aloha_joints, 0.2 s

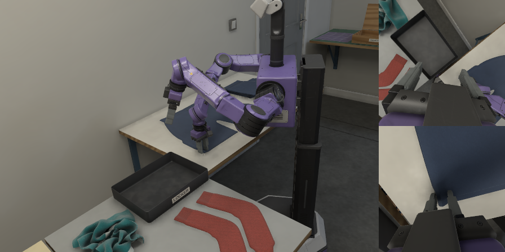R joints 104 -20 58 72 -41 -75 136, 398 158 14, -3 -4 -100, -57 -82 5, 29. L joints 152 81 57 112 -41 -119 82, 458 393 323, 34 0 -94, 20 -98 7, 94. Torso joints 707. Base. Camera 17 1539 900, 27 -85 -46, -96 -25 -10
[2.661, 1.416, 0.996, 1.949, -0.711, -2.077, 1.426, 1.00, 1.815, -0.346, 1.013, 1.254, -0.710, -1.312, 2.371, 0.31, 0.707, 0.000, 0.000, 0.000]

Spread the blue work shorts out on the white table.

[2.660, 1.415, 0.996, 1.947, -0.711, -2.076, 1.425, 1.00, 1.821, -0.339, 1.009, 1.275, -0.715, -1.300, 2.375, 0.27, 0.707, 0.000, 0.000, 0.000]
